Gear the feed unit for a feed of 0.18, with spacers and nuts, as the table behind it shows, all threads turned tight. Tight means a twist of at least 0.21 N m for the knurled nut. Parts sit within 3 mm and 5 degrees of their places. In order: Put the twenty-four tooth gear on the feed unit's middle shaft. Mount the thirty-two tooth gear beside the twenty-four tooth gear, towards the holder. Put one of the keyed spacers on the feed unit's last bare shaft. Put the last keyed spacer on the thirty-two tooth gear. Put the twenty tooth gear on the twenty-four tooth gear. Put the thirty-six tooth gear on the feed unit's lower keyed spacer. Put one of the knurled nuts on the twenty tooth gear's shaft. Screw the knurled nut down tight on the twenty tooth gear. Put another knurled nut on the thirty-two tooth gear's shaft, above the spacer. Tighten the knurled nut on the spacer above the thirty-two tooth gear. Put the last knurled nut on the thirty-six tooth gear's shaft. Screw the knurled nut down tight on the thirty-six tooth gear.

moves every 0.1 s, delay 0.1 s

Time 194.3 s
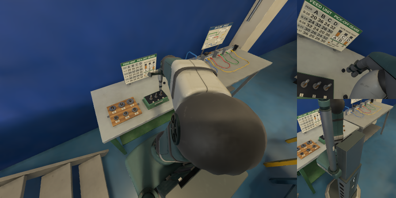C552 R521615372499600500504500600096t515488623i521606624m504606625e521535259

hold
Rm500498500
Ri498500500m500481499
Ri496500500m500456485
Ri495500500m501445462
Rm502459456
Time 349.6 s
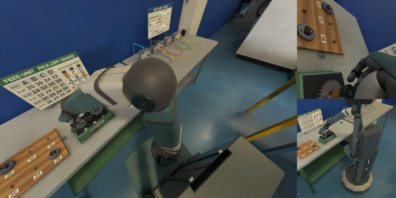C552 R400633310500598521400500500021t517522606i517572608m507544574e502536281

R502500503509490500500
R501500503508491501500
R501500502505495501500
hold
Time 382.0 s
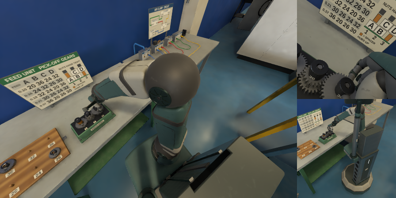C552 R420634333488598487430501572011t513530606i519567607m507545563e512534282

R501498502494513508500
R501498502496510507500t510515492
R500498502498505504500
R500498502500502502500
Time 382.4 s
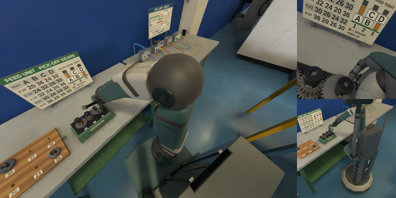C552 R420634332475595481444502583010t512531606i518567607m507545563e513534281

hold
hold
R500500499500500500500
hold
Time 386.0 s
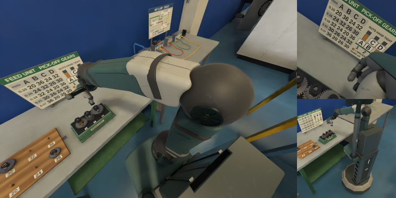C552 R422605326488598486428501569023t516520607i517574607m506543574e526533273

hold
hold
hold
hold
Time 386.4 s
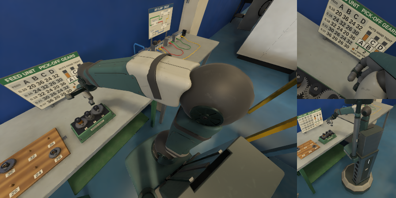C552 R422606326488598486428501569023t516520607i517574607m506543574e526533273

done
